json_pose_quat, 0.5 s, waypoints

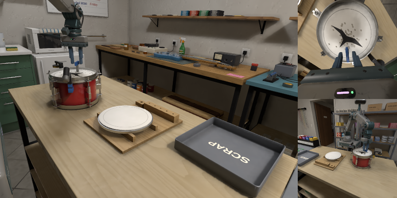R 509 436 194, 0 0 -100, -80 60 0, 30. Base. Camera 198 -491 381, 60 70 -37, 77 -63 6
{"arm": {"position": [0.509, 0.436, 0.194], "rotation": [0.002, -0.448, 0.894, -0.001], "gripper": 0.030}, "base": [0.000, 0.000, 0.000]}

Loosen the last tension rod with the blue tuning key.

{"arm": {"position": [0.509, 0.436, 0.190], "gripper": 0.000}}
